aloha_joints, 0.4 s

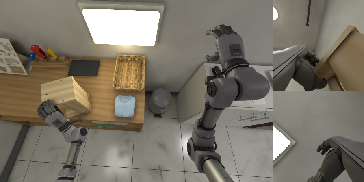R joints 23 9 131 6 -68 0, 581 -293 1323, 74 -4 -67, 67 9 73, 78, tips 15 1 125, 25 93 125, 5 94 125, -15 94 122, -38 93 108. L joints -14 15 88 48 64 -41, 429 483 1043, 78 63 1, 0 0 -100, 36, tips 15 -21 125, 23 -72 125, 5 -72 126, -13 -72 122, -34 -74 109. Torso joints 592. Base. Head 0 66. Camera 220 0 1682, 41 0 -91, 0 -100 0
[-0.243, 0.256, 1.530, 0.834, 1.123, -0.717, 0.37, 0.015, -0.021, 0.125, 0.023, -0.072, 0.125, 0.005, -0.072, 0.126, -0.013, -0.072, 0.122, -0.034, -0.074, 0.109, 0.395, 0.150, 2.281, 0.100, -1.195, 0.001, 0.81, 0.015, 0.001, 0.125, 0.025, 0.093, 0.125, 0.005, 0.094, 0.125, -0.015, 0.094, 0.122, -0.038, 0.093, 0.108, 0.592, 0.000, 0.000, 0.000, 0.000, 1.150]

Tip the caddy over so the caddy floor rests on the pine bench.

[-0.222, 0.267, 1.510, 0.845, 1.117, -0.716, 0.37, 0.015, -0.022, 0.124, 0.023, -0.072, 0.125, 0.005, -0.072, 0.126, -0.013, -0.072, 0.122, -0.033, -0.073, 0.109, 0.395, 0.150, 2.281, 0.101, -1.195, 0.001, 0.81, 0.014, 0.001, 0.125, 0.025, 0.093, 0.125, 0.005, 0.094, 0.125, -0.015, 0.094, 0.122, -0.038, 0.093, 0.107, 0.592, 0.000, 0.000, 0.000, -0.001, 1.150]
